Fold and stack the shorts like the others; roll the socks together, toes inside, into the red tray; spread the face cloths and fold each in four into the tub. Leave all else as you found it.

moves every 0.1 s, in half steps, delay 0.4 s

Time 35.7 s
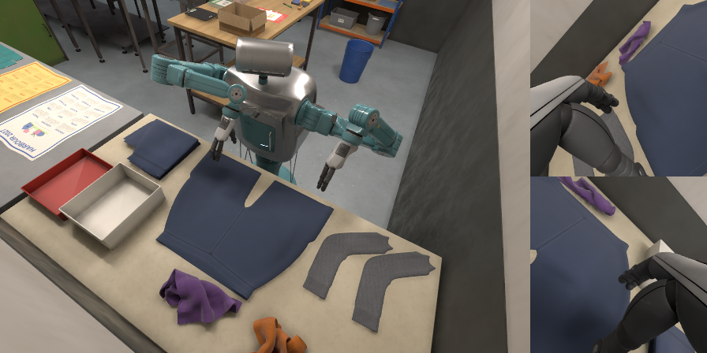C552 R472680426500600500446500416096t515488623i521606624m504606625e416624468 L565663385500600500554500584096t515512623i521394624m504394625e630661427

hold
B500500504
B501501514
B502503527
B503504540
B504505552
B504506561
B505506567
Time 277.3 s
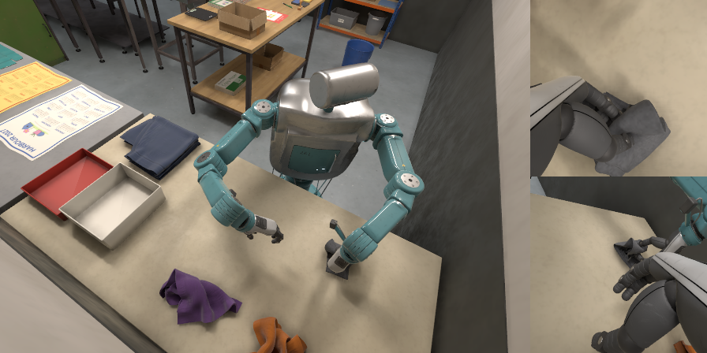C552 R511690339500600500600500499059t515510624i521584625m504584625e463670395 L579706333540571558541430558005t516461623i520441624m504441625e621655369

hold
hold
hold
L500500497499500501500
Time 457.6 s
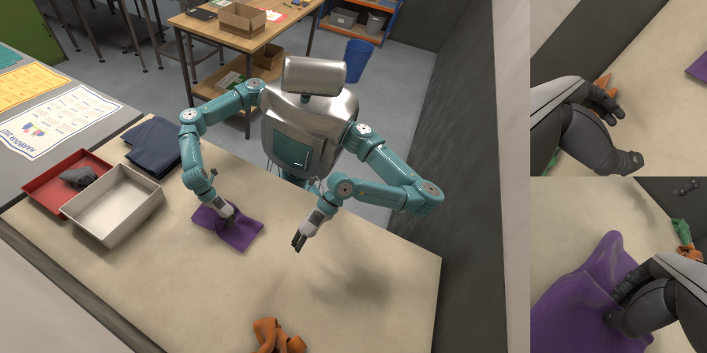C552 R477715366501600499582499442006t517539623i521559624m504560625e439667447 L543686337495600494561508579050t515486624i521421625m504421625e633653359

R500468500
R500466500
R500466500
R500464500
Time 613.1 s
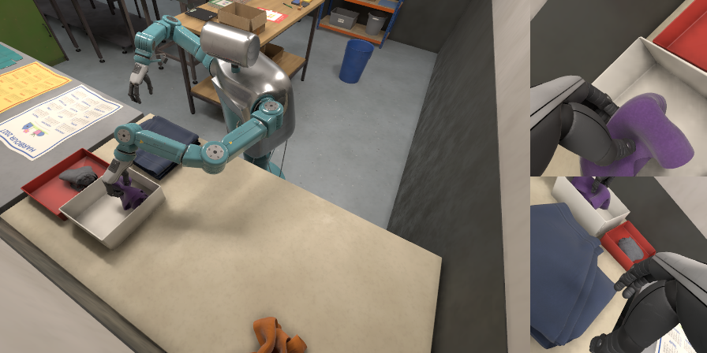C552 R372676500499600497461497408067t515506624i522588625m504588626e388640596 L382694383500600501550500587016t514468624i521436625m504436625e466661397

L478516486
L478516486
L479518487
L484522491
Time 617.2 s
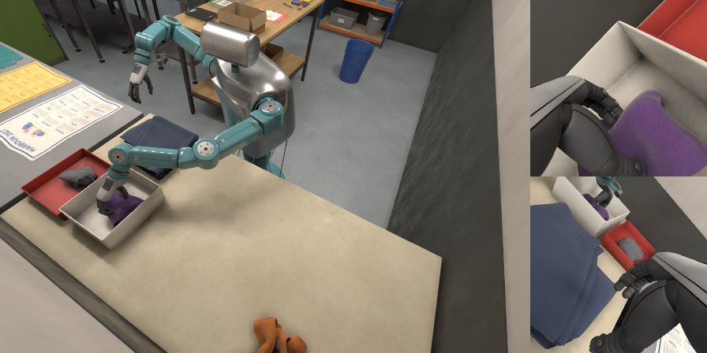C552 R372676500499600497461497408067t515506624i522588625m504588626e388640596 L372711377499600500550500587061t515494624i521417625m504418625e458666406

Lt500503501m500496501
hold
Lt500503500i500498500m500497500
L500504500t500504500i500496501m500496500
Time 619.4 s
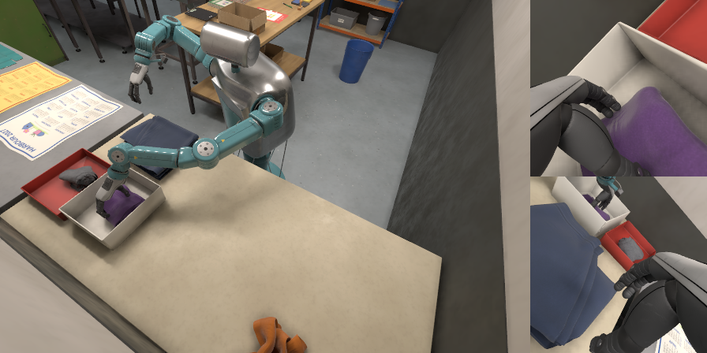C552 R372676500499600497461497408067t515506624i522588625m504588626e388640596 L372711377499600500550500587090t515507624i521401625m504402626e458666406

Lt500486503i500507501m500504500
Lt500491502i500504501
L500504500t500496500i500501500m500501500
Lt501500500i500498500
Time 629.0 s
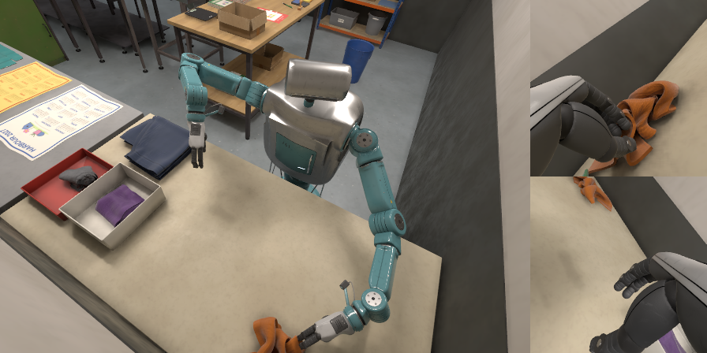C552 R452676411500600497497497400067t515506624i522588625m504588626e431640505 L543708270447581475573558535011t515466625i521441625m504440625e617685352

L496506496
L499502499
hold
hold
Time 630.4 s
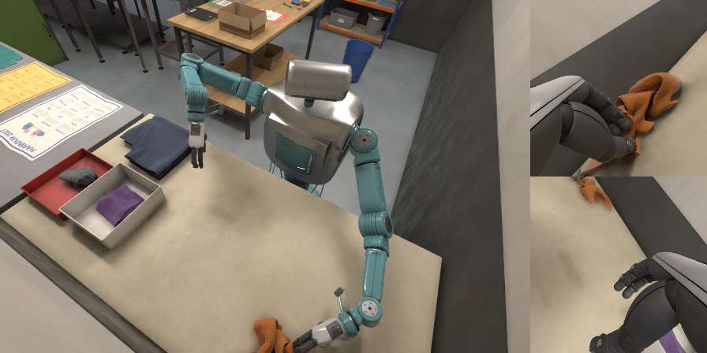C552 R452676411500600497497497400067t515506624i522588625m504588626e431640505 L540713267442576472569565532011t515466625i521441625m504440625e609687352

Lt499504500
L497506503
L495506506t499506501
L494506510501500499500
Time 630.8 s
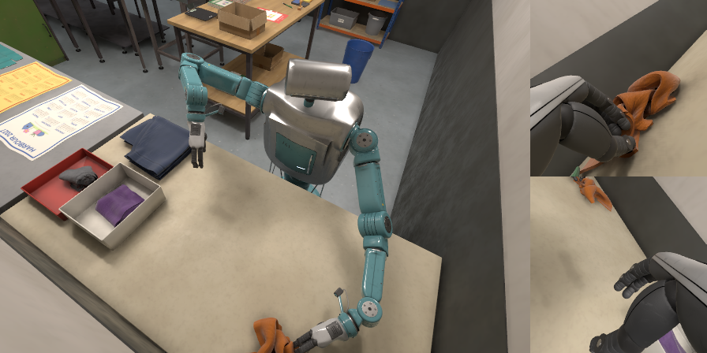C552 R452676411500600496497496400067t515506624i522588625m504588626e431640505 L540714266442576472569565532009t516464624i521441625m504440625e609687352

L494506510t500506502
L492506515501502499500t501507502
L489508522t501507502
L486508525501502499500t502508502
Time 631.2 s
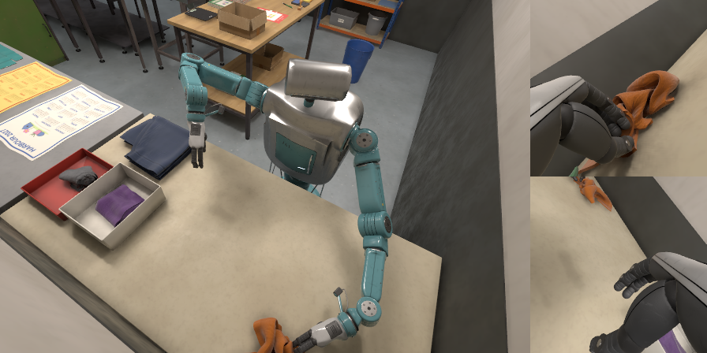C552 R452676411500600497497497400067t515506624i522588625m504588626e431640505 L540714267442576472569565532009t514464623i521440625m504440625e610688352

L483508528503502497500
L481508531
L478508537501502496500t502509502
L477510541502502494500
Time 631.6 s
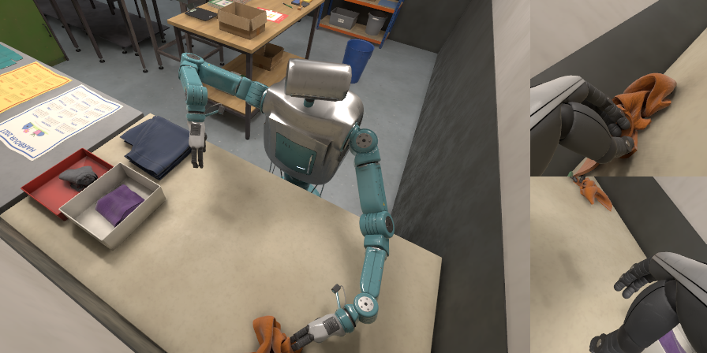C552 R452676411500600497497497400067t515506624i522588625m504588626e431640505 L538714270442577473569564532009t514464624i521440625m504440625e612690353

L474510544502504494500t502509502
L473510546504504493500t502509502
L473510546504504493500t502510502
L472508547505504494500
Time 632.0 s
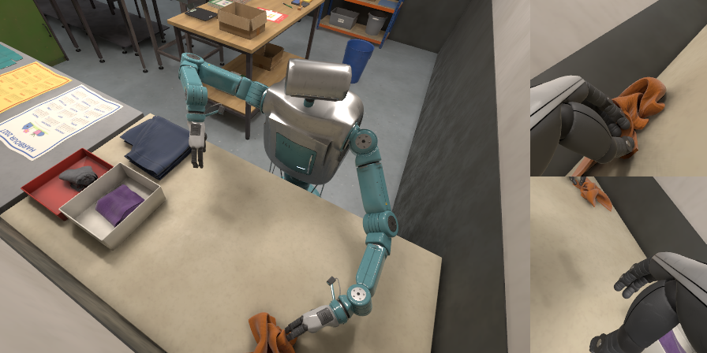C552 R452676411500600497497497400067t515506624i522588625m504588626e431640505 L534714277443578474571562532010t514465624i521440625m504440625e618691355

L472510547505502494500t503510502
L472510547504502493500t503510502
L473510548504504493500
L473510548505504491500t502510502
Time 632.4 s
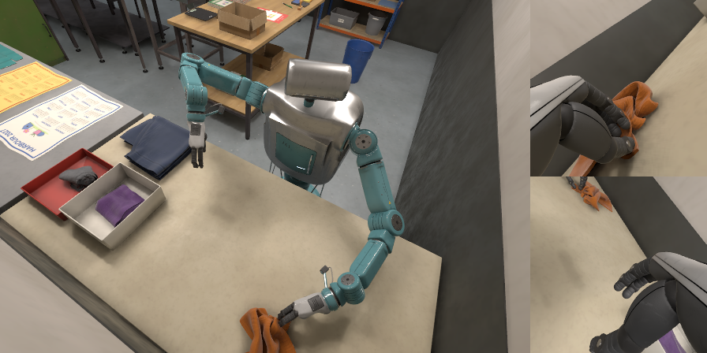C552 R452676411500600496497497400067t515506624i522588625m504588626e431640505 L530714285446581476574559532010t515465624i521440625m504440625e621690356

L473510546505504491500
L473510546504504493500
L472510547504504493500m500499500
L473510548504502493500
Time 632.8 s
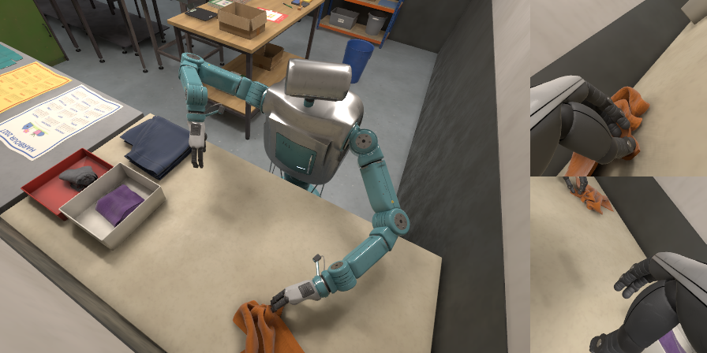C552 R452676411500600497497497400067t515506624i522588625m504588626e431640505 L524714295449584479577555532012t515466624i521440625m504440625e624688355

L472510547504502493500
L472512547505504491500
L473512548505504491500
L473512548504502493500t502507501
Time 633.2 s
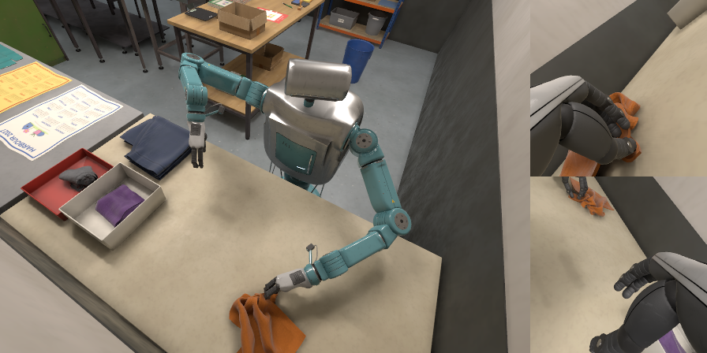C552 R452676411500600497497497400067t515506624i522588625m504588626e431640505 L519714305454587482581549531013t515468624i521440625m504440625e623686354

L473512546504502493500
L473512546504504493500t502506501m500501499
L473510548504504493500t501498500i500501500
L473510548504502493500t501491498i500505499m500503499
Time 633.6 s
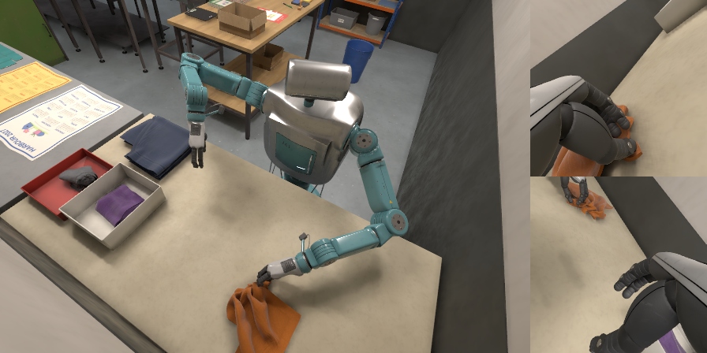C552 R452676411500600497497497400067t515506624i522588625m504588626e431640505 L514714313458589484584545531014t515468625i521440625m504439625e621687354

L472510547504502493500t501485496i499508498m500504499
L473508546504502493500t501487496i499508497m500505499
L474504544504502493500t501494498i500504498m500503499
L474502544502504494500t500500501i500501500m500501500
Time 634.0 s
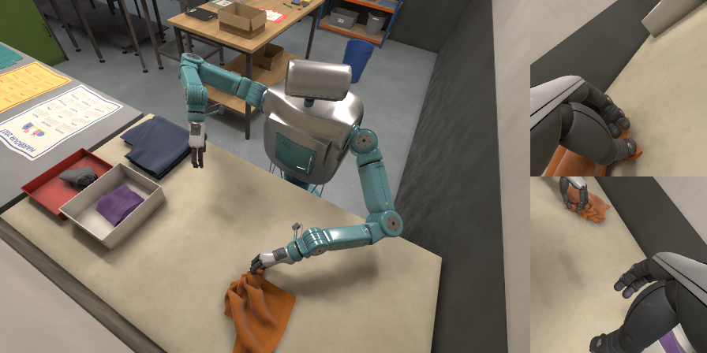C552 R452676411500600497497497400067t515506624i522588625m504588626e431640505 L509714322462591486586540530013t515468624i521440625m504440625e617689354

L476504545502504494500t500503501i500499501
L476506545502502494500t500504501i500499501m500499501
L477508544501502496500t500504501
L477508544t500504501i500499500
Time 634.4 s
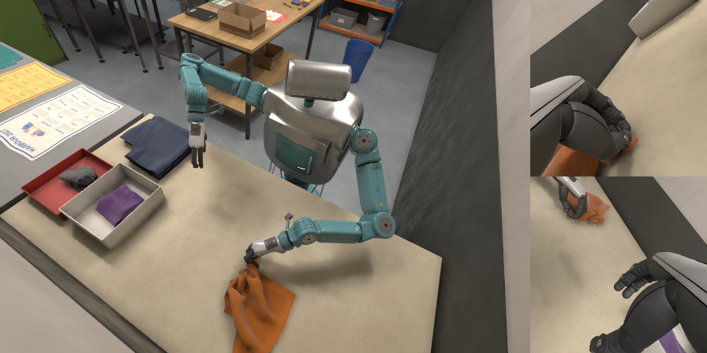C552 R452676411500600497497497400067t515506624i522588625m504588626e431640505 L503715333467594489589534530000t516456621i521445623m504444624e610692354

L476508545501502499500t500505502m500499501
L476510545501504499500
L476510545t500505502i500499501
L476512545503502497500t500505502
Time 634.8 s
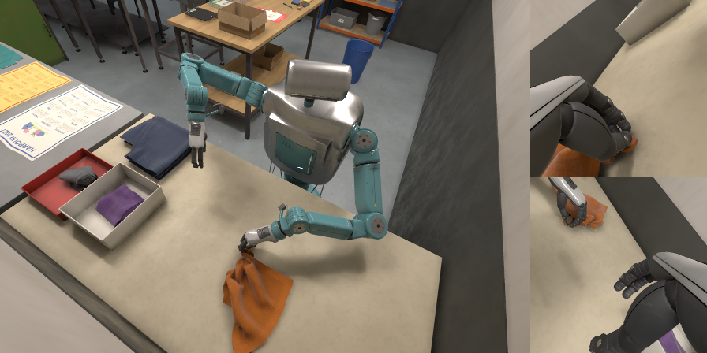C552 R452676411500600497497497400067t515506624i522588625m504588626e431640505 L499716341470595490591532528000t515458622i521444624m504444624e606693354

L476512545501502496500
L476512545501504496500
L474512547
L476512545
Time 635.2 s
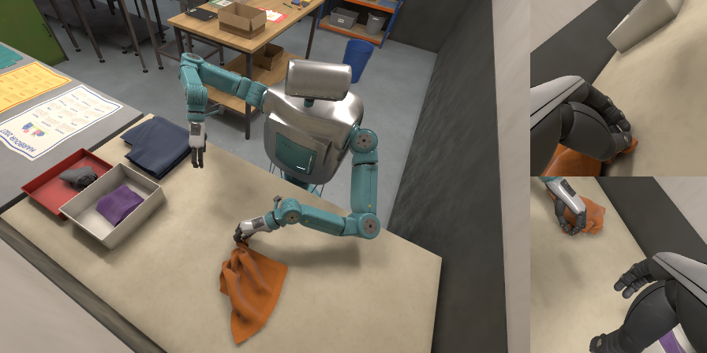C552 R452676411500600497497497400067t515506624i522588625m504588626e431640505 L494715350470595491591531527000t515458622i521443625m504443624e601696356

L477512547503502497500
L476512548503504497500
L474512547
L476514545501502499500
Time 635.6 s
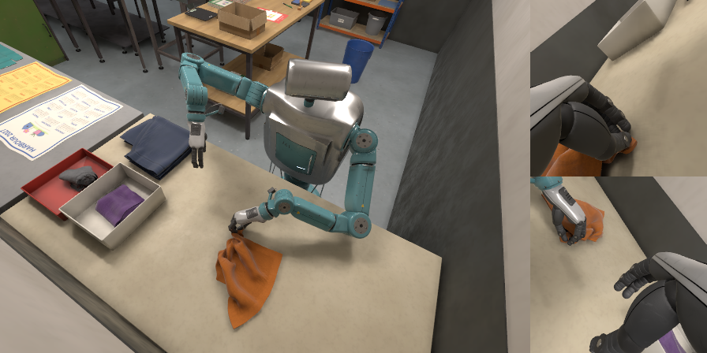C552 R452676411500600497497497400067t515506624i522588625m504588626e431640505 L489715359472595491592530525000t514458622i521443625m504443624e594698358

L476514545500504497500
L476512545501504496500
L476514545
L477514541503502497500
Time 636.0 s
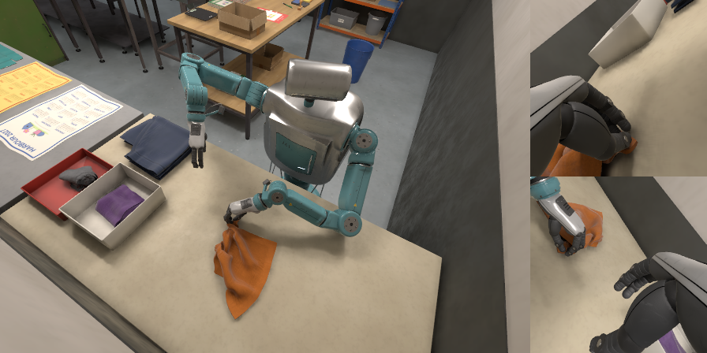C552 R452676411500600497497497400067t515506624i522588625m504588626e431640505 L484715369472596493593529524000t514458622i521443625m504443624e587699360

L483514531
L489512522501502499500
L490512520
L488512519
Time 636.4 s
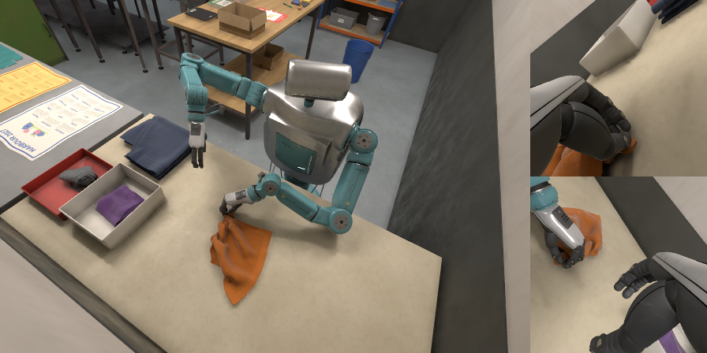C552 R452676411500600497497497400067t515506624i522588625m504588626e431640505 L479715378473596493593528522000t514458622i521443625m504443624e579701364

L488512519
L491512516503502497500
hold
hold
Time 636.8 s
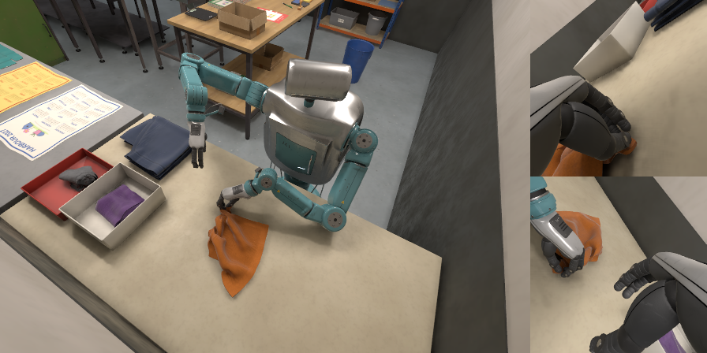C552 R452676411500600497497497400067t515506624i522588625m504588626e431640505 L476715384473596493594527521000t514458622i521443625m504443624e575701366

hold
hold
hold
L500502500t501506502m500499501
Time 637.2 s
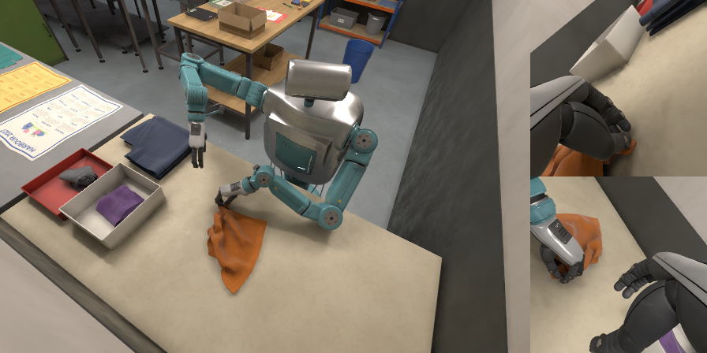C552 R452676411500600497497497400067t515506624i522588625m504588626e431640505 L474715387474596494594527521000t514458622i521443625m504444624e573701367

L500492503502500494500t501507502i500499500m500498501
L500472503502500491500t501509502i500496500m500495501
L503454500502498489500t500506501i500497500m500496501
L512450495502494489500t500507500i500494500m500493500
L523454486503492487500t500502500i500498500m500498500
L536460478505492488500t500506500i500494500m500494500
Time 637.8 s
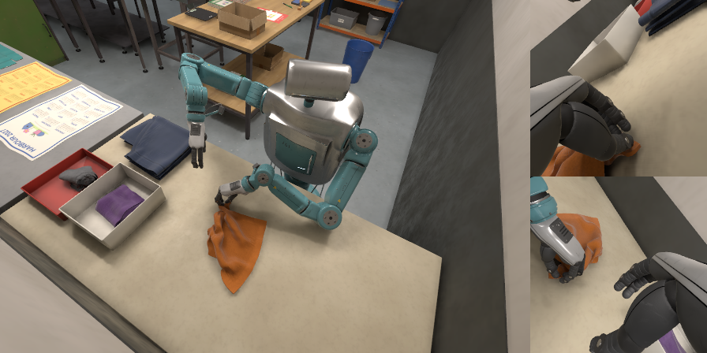C552 R452676411500600497497497400067t515506624i522588625m504588626e430640505 L474713387477597495595523521007t515464624i521442625m504442625e570699367

L546466469504490490500t500502500i500498500m500499500
L554480463502488491500t500507500i500493500m500493500
L558492458502486491500t500502500i500498500m500499500e541482469
L562502454502486491500t500507500i500494500m500494500e552484466
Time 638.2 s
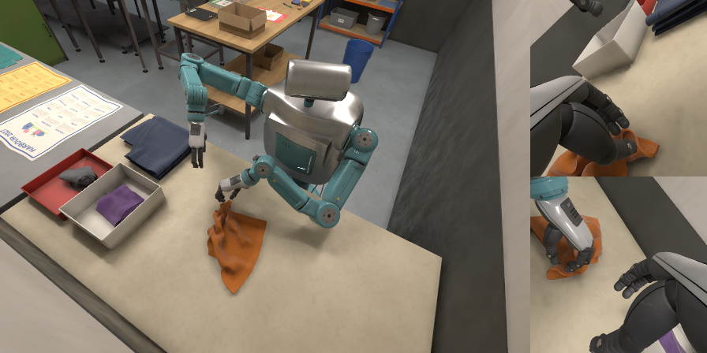C552 R452676411500600496497497400067t515506624i522588625m504588626e431640505 L478704385485599496596515525017t515469624i521437625m504437625e567694365

L564506449501486493500t500502500i500499500m500499500
L565508448502486494500t500506500i500494500m500494500
L563510447502486494500t501501500i500499500m500498500
L555514453504486493500t501507500i500493500m500493500
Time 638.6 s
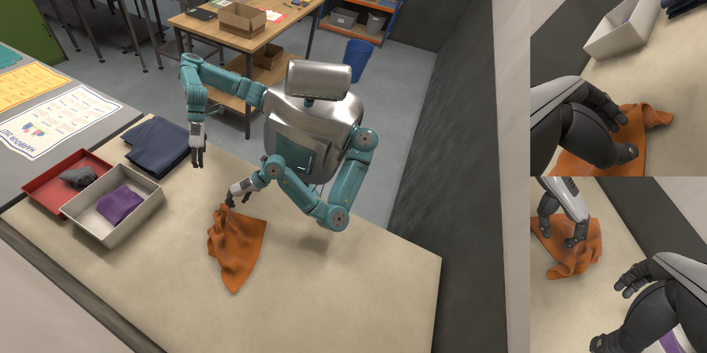C552 R452676411500600496497496400067t515506624i522588625m504588626e431640505 L490700377492600497594509534027t515474624i521432625m504432625e573691360

L544518462504486493500
L526534477501490496500t500505500
L509548492
L500544500
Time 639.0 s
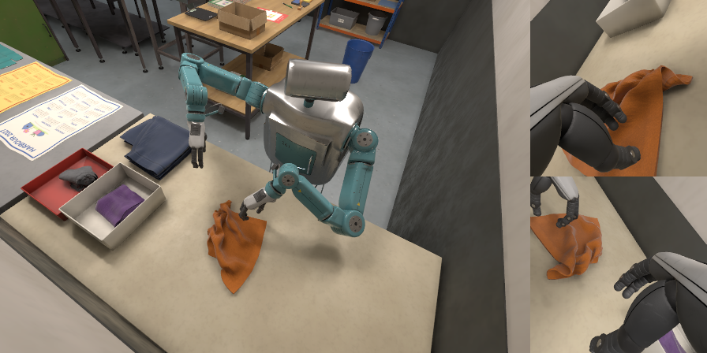C552 R452676411500600496497496400067t515506624i522588625m504588626e431640505 L504702366496600498590504544035t515478624i521428625m504428625e586691355

L500528500
L500514500
hold
hold
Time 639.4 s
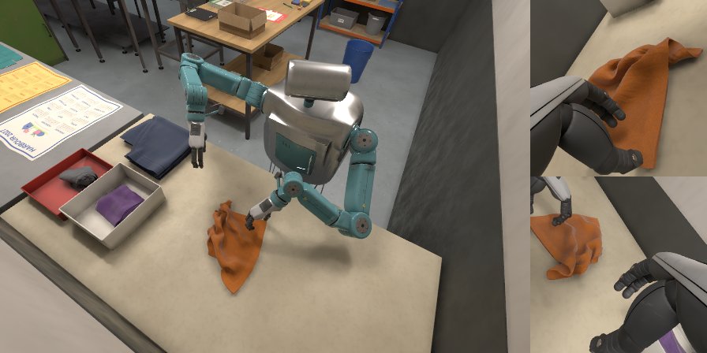C552 R452676411500600497497497400067t515506624i522588625m504588626e430640505 L508710362499600499587502549045t515483624i521423625m504423625e593694355

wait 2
R505506497497498500500
R512514492494496500500t500501500i500498500m500498500
R522528485490490499500t500505500i499497500
R530540476486486498500t500503500i500498500 L500502500
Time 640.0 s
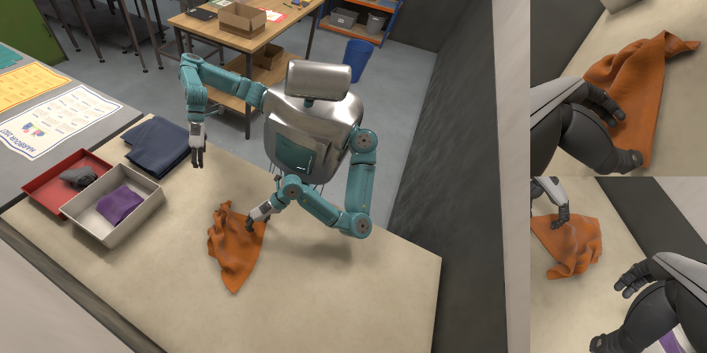C552 R452676411500600497497497400067t515506624i522588625m504588626e430640505 L508712362499600499587502549046t515483624i521423625m504423625e594696356

R539550468483484498500t500504500i500498500m500499500
R546554460482484500500t501510500i500493500m500496499
R550554459477486499500t500501500i500499500m500499500 L500502500500498500500
R550552459474488496500t500508500i500495500m500496500
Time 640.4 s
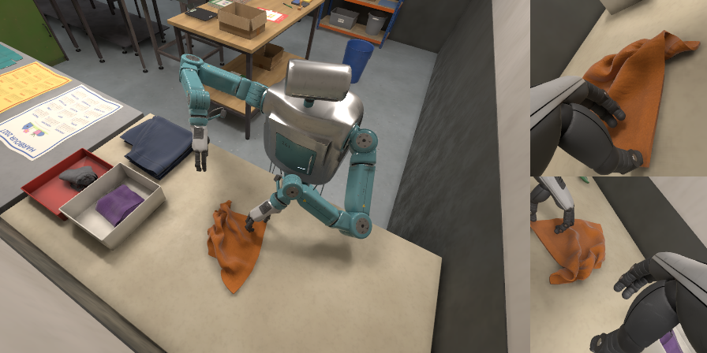C552 R456682407501599490504490401063t515509624i521586625m504587626e430642504 L508712362498600499587502549046t515483624i521423625m504423625e594696356

R551550457474488496500t500498500i500499500 L500502500
R553550456474490496500t500501500i500497500
R550548456473490495500t500501500
R544546459473490495500t500506500i500496500m500498500 L500502500
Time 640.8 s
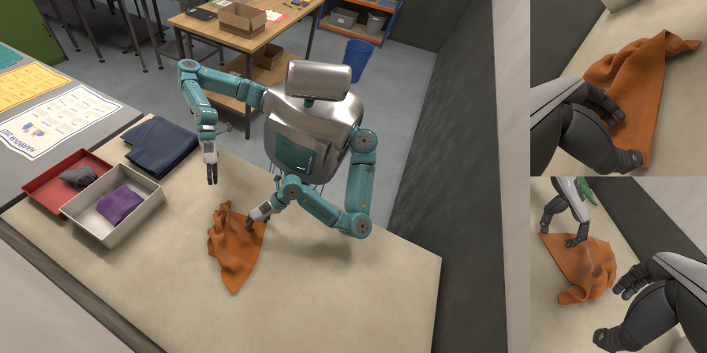C552 R466693398504597474514474404055t515513624i521583626m504584625e428646498 L508713362499600499587502549046t515483624i521423625m504423625e594696356

R531544466479494497500t500501500i500498500m500499500e501554463 L500502500501500499500
R517542469489498498500t500498500i500500499m500498500e502544470 L500504500
R507532477494498500500i500501500
R500522484
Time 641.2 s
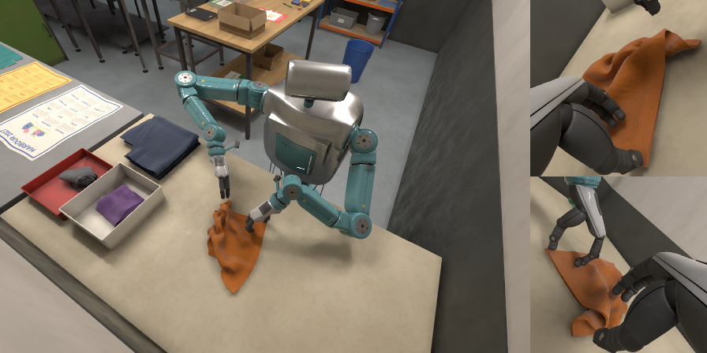C552 R476702389509591460519459411051t515515624i521580626m504582625e427653491 L508713362499600499587502549046t515483624i521423625m504423625e594696356

R498510490 L500502500
hold
R500500500
hold
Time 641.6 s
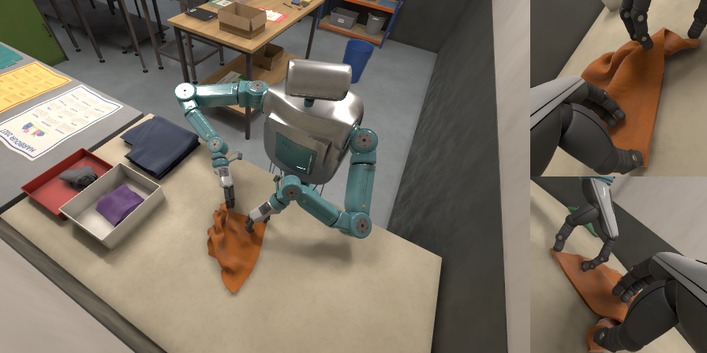C552 R479710383511587453521452415050t515515624i521579625m504580626e427664484 L508714362499600500587501549046t515483624i521423625m504423625e594696357

hold
R500502500 L500502500
R500504497 L500504500499502501500
R500506497 L500506500
R500506497 L500506500
R500506497 L500506500
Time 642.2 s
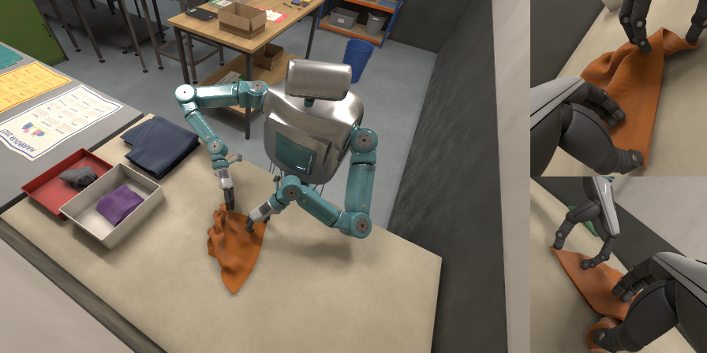C552 R479710382511587453521451415050t515514624i521579626m504580626e427664483 L508714362499600500587501549046t515483624i521423625m504423625e594696357

R501506496 L499506499t500497500i500503500m500503500
R501506496 L499506499t500491499i500505499
R500506497 L497506497t501483497i500510499m500505499
L496506499t502475494i500514497m500507498
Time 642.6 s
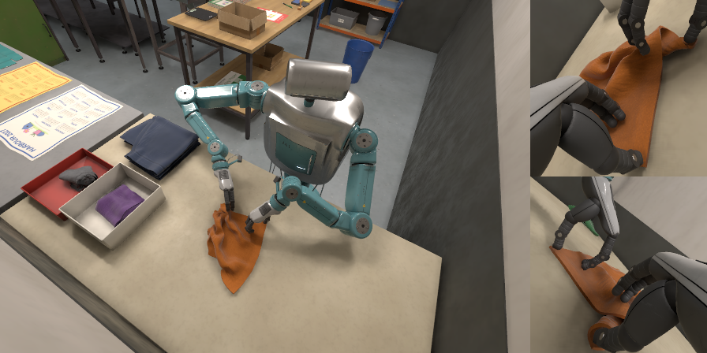C552 R479711382511587453521451415050t515514624i521579626m504580626e427665483 L508715362499600499587502549046t515483624i521423625m504423625e595696357

R501506499 L494506498t502479494i500514497m500508498
L494504498t501485496i500511498m500507499
R501506499t500497500 L494502495t500492498i500508498m500506499
L494504495t500494499i500507499m500505500
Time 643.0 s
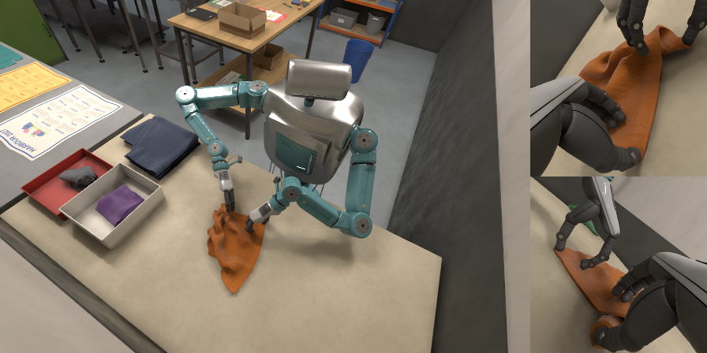C552 R480712382511587453521451415049t515516624i521579626m504580626e427665482 L508715362498600499587502549035t515476624i521427625m504426625e595697357

Rt500496500 L493504496t500492498i500507498m500505500
L494504498t500491497i500508498m500504500
R500508497 L494506498t500490497i499509498m500504500
Rt500496501 L494506495i499510497m500504499
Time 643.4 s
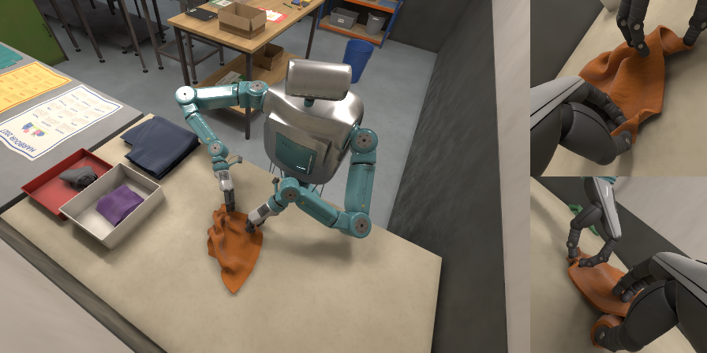C552 R480712381511587453521452415048t515516624i521579626m504580626e427665482 L507716361498600499587502549006t517458620i521439623m504436623e594697357

Rt500495501 L494506495t500489496i499511497
L494506495t501488495m501504499
R499508499 L493506496i500512496
L493506496
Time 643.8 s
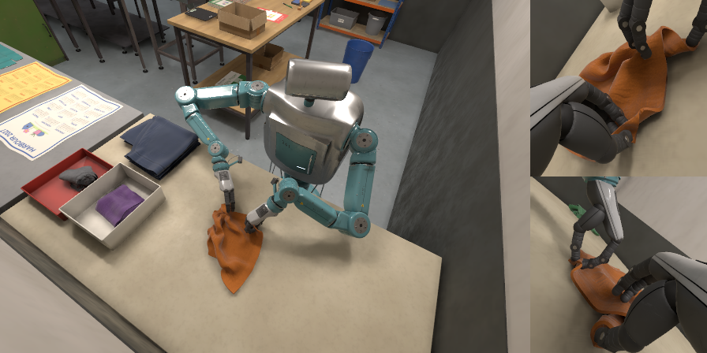C552 R480712381511587453521451415049t515516624i521579626m504580626e427666482 L505716361498600499587502549003t517458621i521440624m504440623e593696357

Rt500494500 Lt501487495m500504499
hold
L499506499
Rt500493501 Li499513496
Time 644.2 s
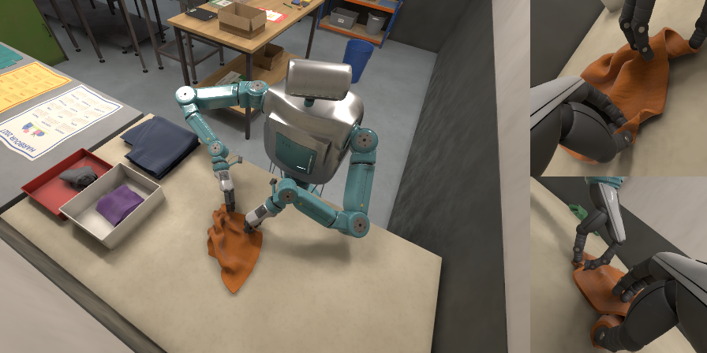C552 R480712381511588453521452415049t515516624i521579626m504580626e427665482 L504716360498600499587502549002t517458621i520440624m504441623e592696357

Lt500486495
hold
R500508500t500493500 Lm500505498
Rt500492500 Lt501485494i500514495
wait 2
Rt501492500 L501504499
L501500499
L505494497501502499500
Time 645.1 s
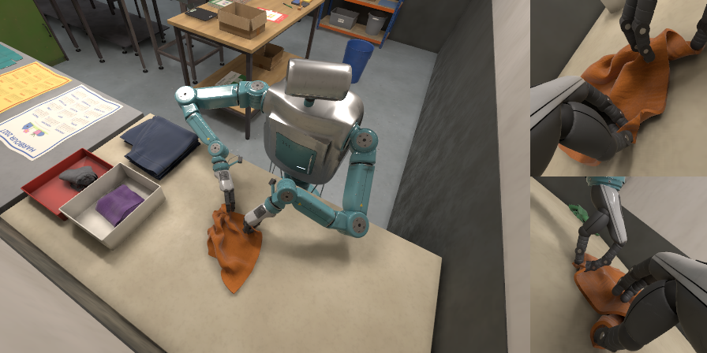C552 R480712381511587453521451415049t515515625i521579626m504580626e427665482 L504715360498600499587502549002t517458622i521440625m504441624e592696357

Rt501491500 L511488494501506499500m500506498
L518488489500508500500
L523492486500510500500
L527496484501510499500t500484494
L527498484501508499500
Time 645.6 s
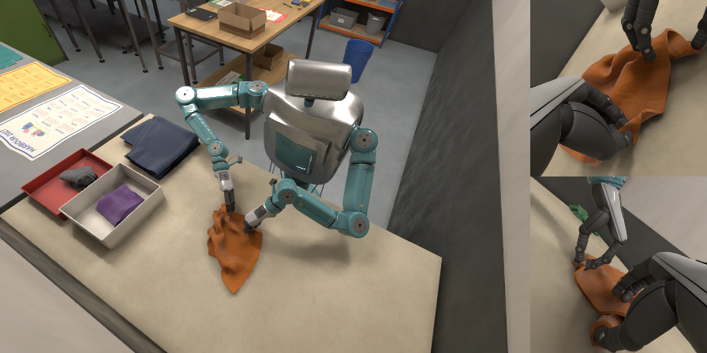C552 R480712381511587453521451415049t515515624i521579626m504580626e427665482 L505714359499600500588501547002t517458622i521440625m504442624e593695356

L525498484500506500500i499515495
L526500483500506500500t500484493i499516494
L527500484500508500500m501506497
L527500484500508500500t500483493
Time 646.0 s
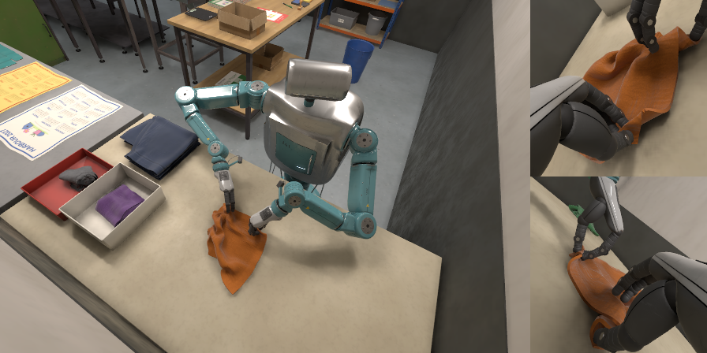C552 R480712381511587453521451415050t515515624i521579626m504580626e427665482 L510713357499600500591501542002t517458622i521440625m504442624e598694355

L526500483500508500500
Rt500491500 L526500483500508500500
L525502484500508500500
L526502483500508500500m500507498
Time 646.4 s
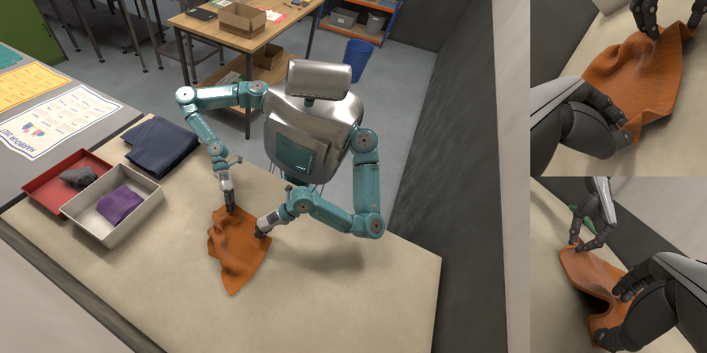C552 R480712381511587453521451415050t515515624i521579626m504580626e427665482 L516713353499600500593501537002t517458622i521440625m504442624e604693355

L525502484500506500500
L521502489500506500500
L512502492500506500500i499517494m500507497
L508502494
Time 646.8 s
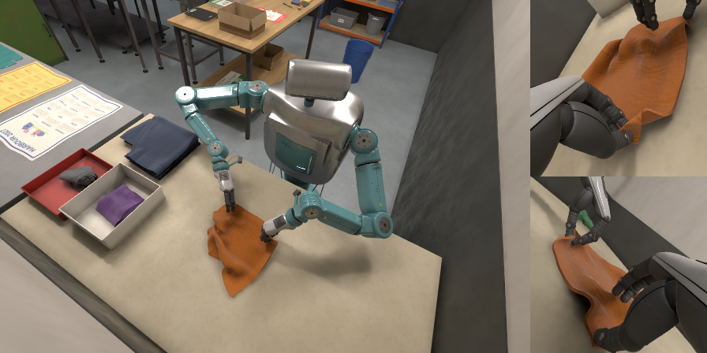C552 R480712381511587453521451415050t515515624i521579626m504580626e427665482 L522713349499600500595501530001t518457623i521440626m504442625e613692355

Rt500490500
L501500499t500482492
hold
Li500517493
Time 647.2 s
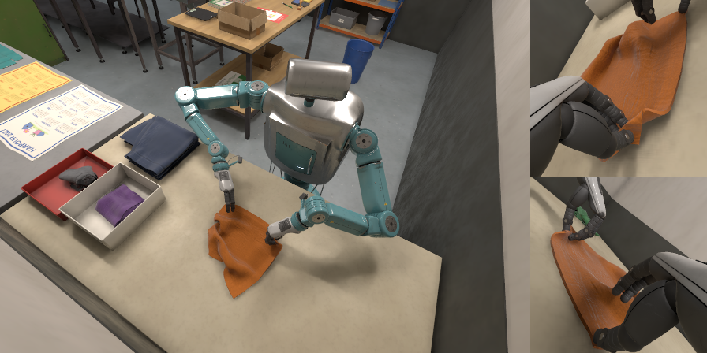C552 R480712381511587453521451415050t515515624i521579626m504580626e427665482 L525713347499600500596501527001t517458623i520440626m504443625e617691355

R500510500503500500500t500497500i500498500m500498500
R501512499513500501500t500503500i500496500
R501514496523498504500t500501500i500498500m500498500
R502514494529498507500t501506499i500496499m500497499
R502514491532498507500t501498501i500501500m500499500
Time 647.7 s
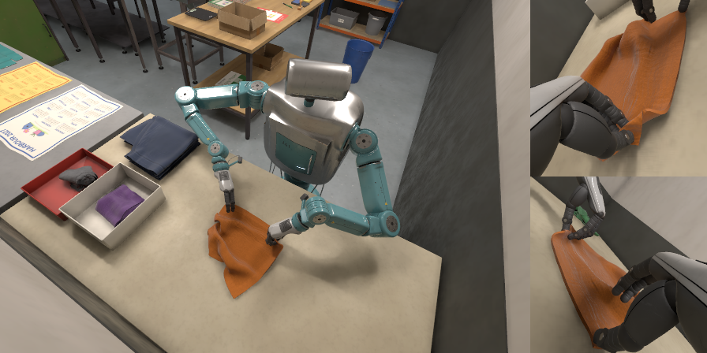C552 R480712381511587453521451415050t515514624i521579626m504580626e427665482 L525713347499600500596501527001t518458623i521440626m504443625e617691355

R502514491533500508500
R501512493533500508500t501494501
R500514494532500507500t500493501
R500514494529500507500
